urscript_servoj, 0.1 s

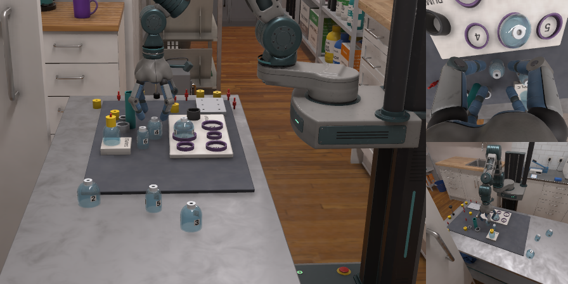R joints 23 -28 21 116 0 43 -33, 562 -31 89, 0 0 -100, 79 62 0, 67, tips 0 -43 158, 43 0 157, 0 43 157, -43 0 158. Torso joints 592. Camera 539 1809 743, -7 -92 -38, -100 7 2
servoj([0.4005, -0.4963, 0.3709, 2.0195, 0.0007, 0.7472, -0.5687])
rq_move(148)
set_thumb([0.000, -0.043, 0.158])
set_index([0.043, 0.000, 0.157])
set_middle([0.000, 0.043, 0.157])
set_ring([-0.043, 0.000, 0.158])
set_torso([0.592])

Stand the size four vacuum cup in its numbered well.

servoj([0.4009, -0.4961, 0.4274, 2.0379, 0.0009, 0.6726, -0.5692])
rq_move(180)
set_thumb([0.000, -0.030, 0.158])
set_index([0.031, 0.000, 0.157])
set_middle([0.000, 0.031, 0.157])
set_ring([-0.030, 0.000, 0.158])
